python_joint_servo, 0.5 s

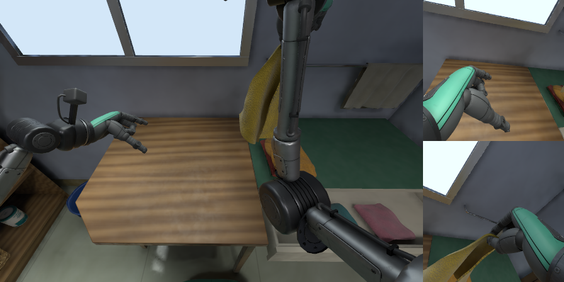R joints 52 -12 -16 116 -42 -105 14, 530 -169 1261, 44 -24 -87, 77 -40 50, 0, tips 16 41 124, 17 53 125, 6 45 63, -10 43 56, -22 42 51. L joints 3 45 4 128 56 -62 57, 470 196 1046, 17 -70 -69, -97 -24 0, 71, tips 15 12 123, 15 -105 124, 6 -44 74, -10 -40 66, -21 -39 60. Torso joints 315. Base. Head 0 41. Camera 109 0 1375, 71 0 -70, 0 -100 0
right.servo_j([0.902, -0.213, -0.273, 2.018, -0.736, -1.836, 0.238])
right.gripper.move(0.000)
right.move_thumb(0.016, 0.041, 0.124)
right.move_index(0.017, 0.053, 0.125)
right.move_middle(0.006, 0.045, 0.063)
right.move_ring(-0.010, 0.043, 0.056)
right.move_little(-0.022, 0.042, 0.051)
left.servo_j([0.052, 0.787, 0.070, 2.233, 0.978, -1.075, 0.993])
left.gripper.move(0.071)
left.move_thumb(0.015, 0.012, 0.123)
left.move_index(0.015, -0.105, 0.124)
left.move_middle(0.006, -0.044, 0.074)
left.move_ring(-0.010, -0.040, 0.066)
left.move_little(-0.021, -0.039, 0.060)
torso.move(0.315)
base.move(0.000, 0.000, 0.000)
head.move(-0.001, 0.720)

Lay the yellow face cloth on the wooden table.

right.servo_j([0.914, -0.104, -0.265, 2.064, -0.387, -1.837, 0.220])
right.move_thumb(0.020, 0.074, 0.106)
right.move_index(0.023, 0.020, 0.105)
right.move_little(-0.021, 0.042, 0.051)
left.servo_j([0.041, 0.750, 0.051, 2.251, 0.956, -1.047, 1.019])
left.gripper.move(0.058)
left.move_thumb(0.015, 0.004, 0.125)
left.move_index(0.015, -0.098, 0.126)
left.move_little(-0.021, -0.039, 0.059)
head.move(-0.002, 0.720)
